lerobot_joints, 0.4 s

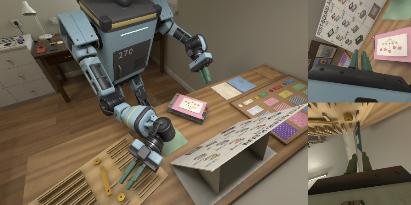R joints 61 5 -14 66 -66 -93 70, 623 -423 126, 18 -96 -20, 97 20 -10, 16. L joints 62 40 -45 128 -151 72 -29, 531 127 183, 76 -36 -54, -62 -13 -78, 10. Torso joints 456. Base. Camera 803 -449 600, -55 47 -69, 67 74 -3
{"right_j1.pos": 60.8, "right_j2.pos": 5.0, "right_j3.pos": -14.1, "right_j4.pos": 65.5, "right_j5.pos": -65.9, "right_j6.pos": -93.0, "right_j7.pos": 70.4, "right_grip.pos": 14, "left_j1.pos": 61.7, "left_j2.pos": 39.7, "left_j3.pos": -44.5, "left_j4.pos": 127.9, "left_j5.pos": -150.8, "left_j6.pos": 72.0, "left_j7.pos": -28.9, "left_grip.pos": 10, "t1.pos": 456.4, "forward.pos": 0.0, "left.pos": 0.0, "turn_left.pos": 0.0}

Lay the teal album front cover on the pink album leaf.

{"right_j1.pos": 75.1, "right_j2.pos": 4.8, "right_j3.pos": -5.4, "right_j4.pos": 41.2, "right_j5.pos": -61.8, "right_j6.pos": -91.7, "right_j7.pos": 85.4, "right_grip.pos": 14, "left_j1.pos": 61.7, "left_j2.pos": 39.8, "left_j3.pos": -44.5, "left_j4.pos": 128.0, "left_j5.pos": -150.8, "left_j6.pos": 71.9, "left_j7.pos": -28.9, "left_grip.pos": 10, "t1.pos": 456.4, "forward.pos": 0.0, "left.pos": 0.0, "turn_left.pos": 0.0}
